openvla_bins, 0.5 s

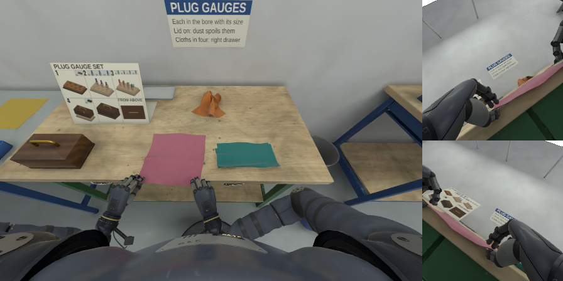R -65 179 589, -30 -37 88, -18 -88 -43, 8, tips 15 35 124, 24 59 125, 6 56 125, -10 40 66, -21 39 60. L -299 172 594, 25 -39 89, -14 89 43, 8, tips 15 -35 124, 24 -58 126, 6 -58 125, -10 -40 66, -21 -39 60. Base. Head 0 54. Camera 1494, 0 -58 -81

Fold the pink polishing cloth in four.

128 130 129 128 128 128 0 128 134 128 128 122 128 128 124 128 128 128 128 128 128 128 128 131 129 128 128 128 0 128 122 128 128 134 127 128 134 128 128 128 128 128 128 128 128 128 128 128 128
